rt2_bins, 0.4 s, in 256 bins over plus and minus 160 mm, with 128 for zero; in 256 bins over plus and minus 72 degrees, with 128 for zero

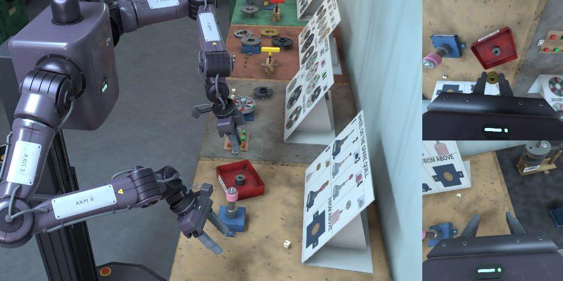R 477 -281 157, 65 -8 -76, -12 -99 0, 60. L 484 106 178, 30 4 -95, 4 100 5, 27. Base. Camera 587 -1157 1082, -12 81 -57, 99 13 -1

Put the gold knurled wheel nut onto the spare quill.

0 129 123 128 128 127 126 115 128 53 126 126 148 128 255 128 128 128
